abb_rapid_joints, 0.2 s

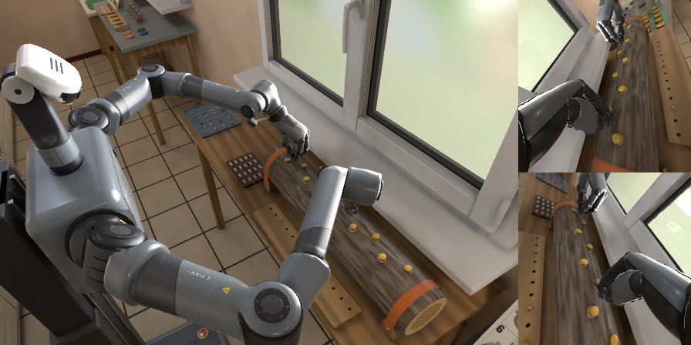R joints 61 66 -60 99 90 -51 -10, 638 -170 1051, 1 0 -100, 62 79 0, 0, tips 16 43 123, 24 53 125, 6 51 124, -13 41 62. L joints 68 62 -69 102 86 -47 1, 627 109 1050, 0 0 -100, -61 80 0, 0, tips 17 -42 123, 24 -52 125, 6 -49 124, -13 -40 63. Torso joints 739. Base. Camera 197 -682 1802, 26 69 -67, 90 -43 -10
T_ROB_R: MoveAbsJ [61.1,65.8,-60.0,98.9,90.2,-51.0,-9.6], vmax, fine, tool0;
T_ROB_R: g_MoveTo 0.0;
T_ROB_R: Set_thumb [16.4,43.1,123.1];
T_ROB_R: Set_index [24.0,53.0,124.6];
T_ROB_R: Set_middle [5.6,50.9,123.8];
T_ROB_R: Set_ring [-13.3,41.2,62.4];
T_ROB_L: MoveAbsJ [68.1,62.4,-68.9,102.0,85.8,-47.2,0.7], vmax, fine, tool0;
T_ROB_L: g_MoveTo 0.0;
T_ROB_L: Set_thumb [16.7,-42.0,123.1];
T_ROB_L: Set_index [24.0,-52.4,124.7];
T_ROB_L: Set_middle [5.6,-49.5,124.3];
T_ROB_L: Set_ring [-13.2,-40.4,62.5];
Set_torso [739.0];
Set_base [0.0,0.0,0.0];

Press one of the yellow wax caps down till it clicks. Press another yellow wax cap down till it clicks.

T_ROB_R: MoveAbsJ [58.9,69.1,-59.4,100.8,90.9,-50.3,-9.6], vmax, fine, tool0;
T_ROB_R: Set_thumb [18.4,52.0,120.1];
T_ROB_R: Set_index [24.0,47.0,122.6];
T_ROB_R: Set_middle [5.6,47.9,122.0];
T_ROB_R: Set_ring [-13.3,41.2,61.9];
T_ROB_L: MoveAbsJ [69.6,57.6,-70.0,97.2,86.4,-47.1,-1.3], vmax, fine, tool0;
T_ROB_L: g_MoveTo 0.2;
T_ROB_L: Set_thumb [17.7,-51.0,120.1];
T_ROB_L: Set_index [23.9,-47.4,122.7];
T_ROB_L: Set_middle [5.6,-46.5,122.2];
T_ROB_L: Set_ring [-13.2,-41.4,61.5];
Set_torso [742.2];
Set_base [-0.1,0.0,-0.1];
